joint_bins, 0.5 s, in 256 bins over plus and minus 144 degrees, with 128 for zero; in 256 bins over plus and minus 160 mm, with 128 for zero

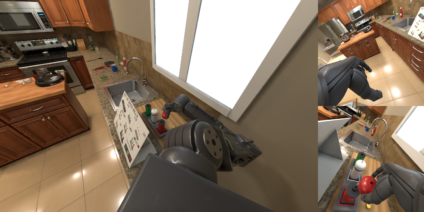R joints -50 29 58 130 42 -70 44, 250 -530 1117, 16 12 -98, 59 -81 0, 28, tips 13 11 104, 12 66 105, 6 38 53, -9 35 47, -18 35 43. L joints -19 80 30 117 97 -66 6, 425 347 1253, -9 -24 -97, -94 34 0, 37, tips 12 -5 104, 13 -73 106, 5 -37 62, -9 -34 55, -18 -33 50. Torso joints 943. Base. Head -65 42. Camera 86 -76 1620, 32 -68 -66, -91 -42 0

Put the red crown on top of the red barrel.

130 128 123 128 123 128 131 39 128 128 128 128 128 128 128 128 128 128 128 128 128 128 128 128 128 128 128 128 128 128 117 128 128 128 128 128 128 128 128 128 128 128 128 128 128 128 128 128 128 128 128 128
